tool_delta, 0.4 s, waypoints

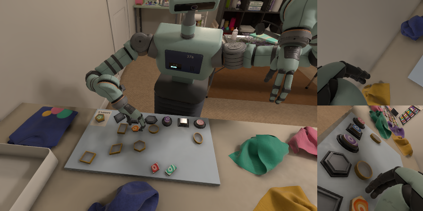R -85 521 462, 0 100 0, 90 0 -44, 42, tips 12 12 105, 17 66 105, 3 67 105. L 319 254 371, 0 100 0, 28 0 96, 81, tips 13 10 103, 18 -89 104, 3 -90 105. Base. Camera 560, 2 66 75, 100 -2 0

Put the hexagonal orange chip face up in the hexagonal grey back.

R500500512500500499501t500500500i500500500m500500500 L500500500500500500500 B500500500
